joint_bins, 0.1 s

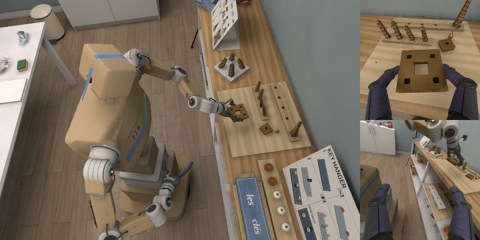R joints 2 44 -23 117 -53 10 107, 269 -94 124, 11 94 -33, 98 -5 19, 126, tips 0 -74 146, 0 74 147. L joints 40 22 -65 89 34 -81 140, 558 253 100, 70 31 -64, 41 -91 0, 85, tips 0 54 146, 0 -48 147. Torso joints 542. Base. Camera 469 -559 1381, -15 49 -86, 99 14 -9

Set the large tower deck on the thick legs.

128 128 128 128 128 128 128 255 128 128 128 128 128 128 121 135 141 135 127 127 123 142 128 128 128 128 128 128 128 128 128 128
